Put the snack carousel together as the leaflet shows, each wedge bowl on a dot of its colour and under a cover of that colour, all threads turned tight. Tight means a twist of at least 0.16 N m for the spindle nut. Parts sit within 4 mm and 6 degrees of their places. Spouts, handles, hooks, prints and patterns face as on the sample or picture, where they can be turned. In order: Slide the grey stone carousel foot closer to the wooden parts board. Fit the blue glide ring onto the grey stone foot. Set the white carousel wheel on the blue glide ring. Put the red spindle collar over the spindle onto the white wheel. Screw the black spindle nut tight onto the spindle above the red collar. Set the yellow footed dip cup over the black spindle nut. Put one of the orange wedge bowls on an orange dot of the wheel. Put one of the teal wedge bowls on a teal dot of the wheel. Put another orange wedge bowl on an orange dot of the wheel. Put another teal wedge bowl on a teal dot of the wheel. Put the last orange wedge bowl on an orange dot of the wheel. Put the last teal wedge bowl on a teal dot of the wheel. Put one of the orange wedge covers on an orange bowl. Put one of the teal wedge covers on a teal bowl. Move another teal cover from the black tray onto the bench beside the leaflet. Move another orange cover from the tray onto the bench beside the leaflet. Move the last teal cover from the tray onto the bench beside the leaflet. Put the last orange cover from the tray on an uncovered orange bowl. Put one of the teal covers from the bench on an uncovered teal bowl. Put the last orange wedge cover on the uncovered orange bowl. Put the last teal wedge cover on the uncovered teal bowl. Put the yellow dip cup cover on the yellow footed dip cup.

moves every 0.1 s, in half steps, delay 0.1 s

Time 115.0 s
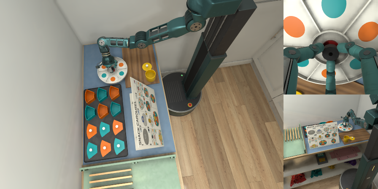C568 R420765413500600500478500598031t500477653i520511653m478513652e483706431

R500500500500518500500t500520490i476486485m525486486
R500500500500556500500t500521490i474485484m525485485
R500498500500578500500t500516492i480489488m520489489
R500498500500592500500t500515493i481489489m518489490
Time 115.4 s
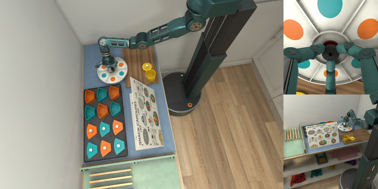C568 R420765414500600500498500600026t500479652i518510652m480511651e485708431

R500500500500602500500
R502498500500606502500m519489490
R502498500500606502500t500518491i477487486m522487487
R500500498500606500500t500520490i475485484m525486485
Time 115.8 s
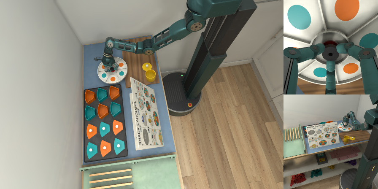C568 R420765414500600500564500576027t500478652i518510652m480511651e494723429

R500498498500596500500t500514494i483490490m517490491
R500498498500560500500t500503499i496497498m504498498
R500498500500514500500t500499500i501500500m499500500
R502500500502456500500t500498500i501500500m499501500
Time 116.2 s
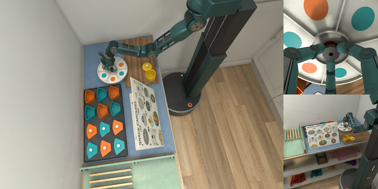C568 R420765413500600500595500532028t500478652i519511652m480512652e499728425

R502500500500416500500t500497500i501500500m498501500
R500500500500398500500t500497500i501501500m498501500
R498498500500394500500i501501499
R498500500500394500500m499500500
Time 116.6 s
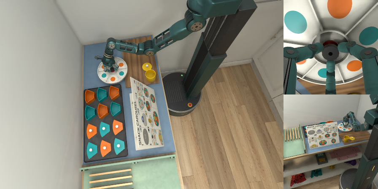C568 R421765414500600501561500579034t500474652i521512653m478513652e496725428

R498500500498396500500t500503500i496498500m502499500
R500500500498406500500t500504501i497498501m503498501
R500498502500416500500t500504501i501501501
R500498500500436500500t500505500m504498500
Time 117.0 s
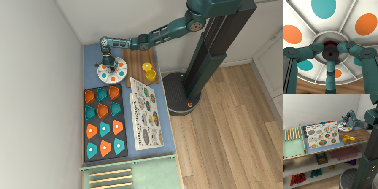C568 R420765413500600500495500600031t500477653i520512653m479512652e487712431

R502500500500464498500t500502499i498499499m501499499
R502500502500502500500t500511495i486492494m512493494
R500500502500542500500t500518491i477487487m522487487
R500502502500570500500i479488488
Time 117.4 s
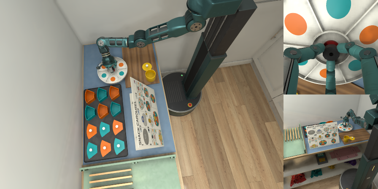C568 R420765413500600500479500598028t500478653i519511652m480511652e482703430

R500500502500586500500t500519491i477487487m523487487
R502500502500594500500t500521489i475486485m526485484
R502500500500596500500t500523488i473485483m529483482
R504500501500596500500m529483481
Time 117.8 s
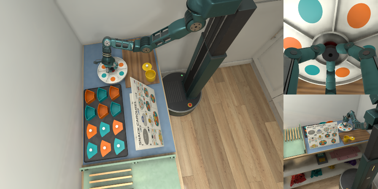C568 R420765414500600500538500592026t500480652i517510651m480512652e491718430

R504500499500598502500t500521489
R500500498500590502500i475486485m530482481
R499500496500558502500
Ri475487485m530482481
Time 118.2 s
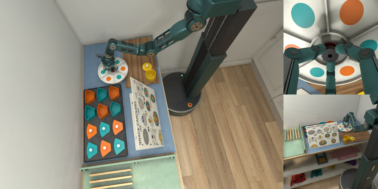C568 R421765414500600499585500553026t500480652i516509651m478512653e498726427

Ri475487484m530482481
Ri475487484m530481481
R498500500502502500500t500515493i482491490m522486488
R500500498502488500500t500504498i494497497m507496497
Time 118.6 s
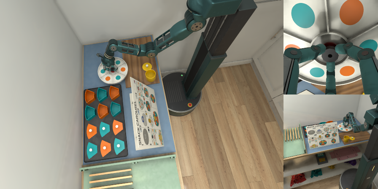C568 R421765414500600500586500551026t500480652i516509651m478512653e499727426

R501500496500474500500t500499500i501500500m499500500
R503502496500466500500t500499500i501501500
R505504497500464500500t500505498i493496497m509495496
R505504497500462500500t500517493i478487488m524486488
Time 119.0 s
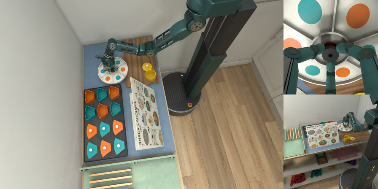C568 R421765413500600500575500567029t500478652i518510652m477513653e497726427

R504502499500466500500t500522489i473484483m527484484
R504502499498478500500t500524487i471483480m529483482
Rt500526485i469482477m532481478
Rt500528483i466480473m535480474
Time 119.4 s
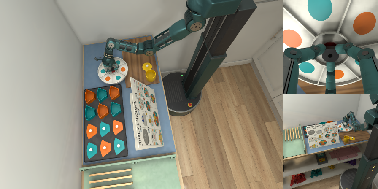C568 R421765413499600500561501580025t500480651i516509651m479512652e496724429

hold
Rm535480475
R504500499500498498500
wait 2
R506500499500522500500
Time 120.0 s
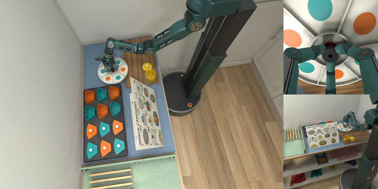C568 R421765413500600500561500580025t500481651i516509651m479512652e496724429

R506502499500544500500
R506502499500552500500
R506502499500548498500
R506502499500532498500
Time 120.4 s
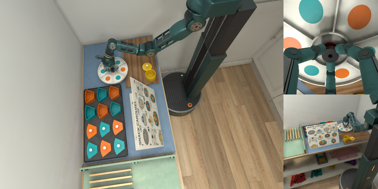C568 R421765413499600500577501563024t500481651i516509651m479512652e498727427

R505500497500516500500
Rt500527484i468481474
hold
R502500498
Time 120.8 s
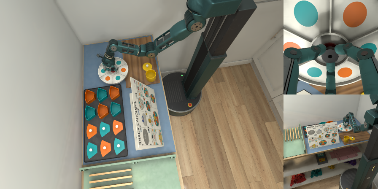C568 R421765413500600500585500553024t500481651i515509651m478513652e499728426

R502494498
R500488498
R500480498
R500470498
R498466498m537478473
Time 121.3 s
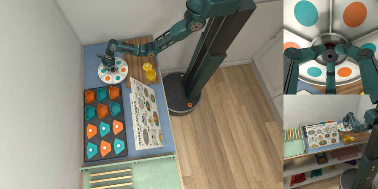C568 R421765413501600500585499553024t500481651i515509651m478513652e499727426

R496464499
hold
R500470502
R502476500
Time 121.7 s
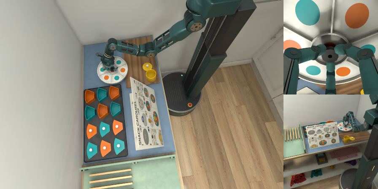C568 R421762413500600500586500552024t500481651i515508651m478513653e498727426

hold
hold
hold
hold
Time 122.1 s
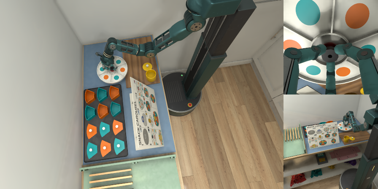C568 R421760413500600500586500552024t500481651i515508651m478513653e498726426

hold
hold
hold
hold
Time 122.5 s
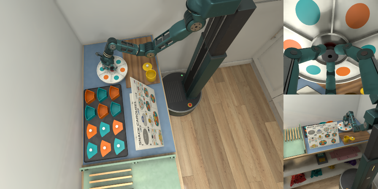C568 R420760413500600500586500551024t500481651i515508651m478513653e498726426

hold
hold
R514486509500498500500
R529486520500496500500
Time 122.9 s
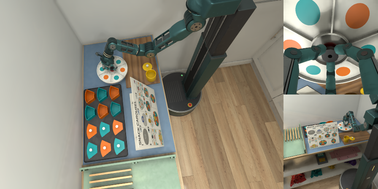C568 R421760413500600500586500552024t500481651i514508651m478513653e498726426

R547488532500494500500
R558486538498494500500
R563486543498494500500
R563484543500494500500
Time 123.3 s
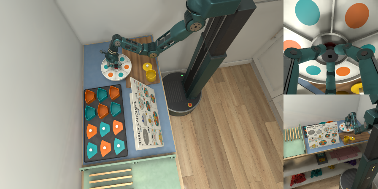C568 R430760420500600500584500555024t500481651i515508651m478513653e503731429

R563486543500494500500
R561486541500494500500
R559488543500494500500
R555488540500496500500
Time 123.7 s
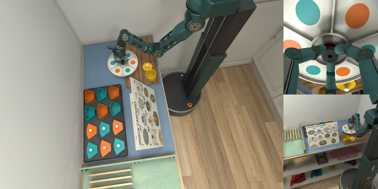C568 R442760429500600500581500559024t500481651i514508651m478513653e511738434

R547490532
R532492521500498498500
R518498510
R511502506
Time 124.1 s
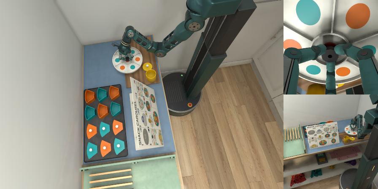C568 R450760435500600500580500560024t500481651i515508651m478513653e517742437

R507502504
R504500501
hold
hold
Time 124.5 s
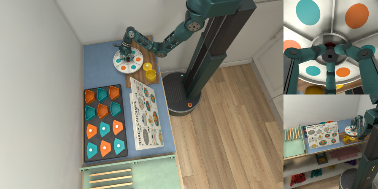C568 R451763435500600500580499560024t500481651i515508651m478513653e519743437

hold
R502502498t500514493i482490489m521488489
R504504501500500502500t500499500i499500500m501500500
R504502501i501500500m499500500
Rt500499500i501501500m499501500
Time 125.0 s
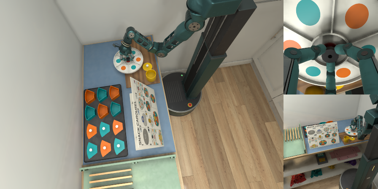C568 R451763435500600500580500560026t500480651i515509651m477513653e519743437

R502502498t500499499i501501499m499501499
R502496498t500498500i502501500m498501500
R502484500t500491500i511506500m493504500
R502474500t500488501i514508501
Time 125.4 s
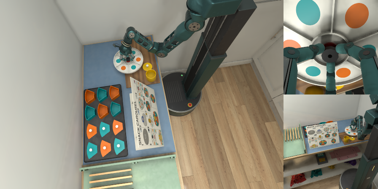C568 R451763435500600500580500560031t500477651i518510651m475514652e519743437

R500472500t500491501i510506501m497502500
R500476500
R500486500
hold
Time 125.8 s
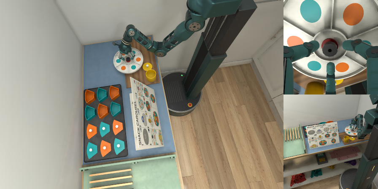C568 R452758435500600500580500560052t500466652i530517652m470517653e517741437

hold
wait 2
R498500500
hold
hold
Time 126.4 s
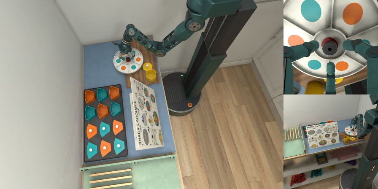C568 R452757435500600500580500560052t500466652i530517652m470517653e516741438

R500500500
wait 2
R500496500
R500484500e500484500
R500470500e500468500
R500464500e502464500
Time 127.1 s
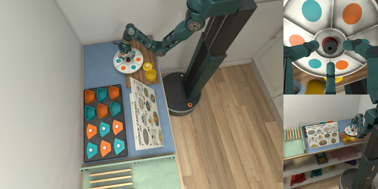C568 R451755435500600500580500560052t500466652i530517652m470517653e516740438

R500476500e502476500
hold
R500500500
hold
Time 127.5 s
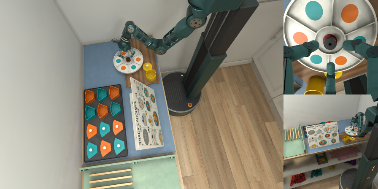C568 R451751435500600500580500560052t500466652i530517652m470517653e516735438

hold
R513500488500498500500t500497500i502501500m498501500
R530500475t500492500i506504500m494504500
R552500455500496500500t500487500i511506500m489506500
